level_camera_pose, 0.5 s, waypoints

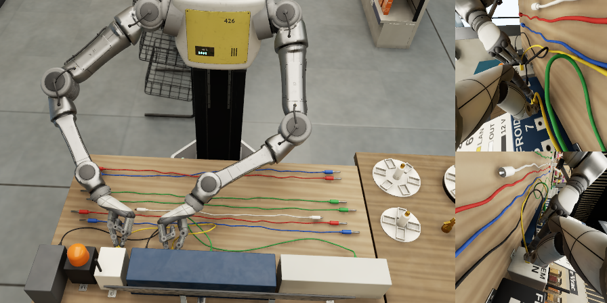R -303 1196 637, -3 56 -83, 100 0 -4, 0, tips 17 40 134, 18 56 136, 7 49 68, -11 47 61. L -145 1196 614, -3 56 -83, 100 0 -4, 4, tips 16 -34 134, 17 -59 136, 7 -48 68, -11 -47 60. Base. Camera 1246, 2 76 65, 100 -3 0
R424799409497556417600500496000t500500500i500500500m500500500r500500500 L464799404497556417600500496004t500500500i500500500m500500500r500500500 B500500500

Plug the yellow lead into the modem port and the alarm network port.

R424799409497556417600500496014t498489500i498515499m500499511r500496510 L464799403497556417600500496008t499503500i500497500m500501500r500501500
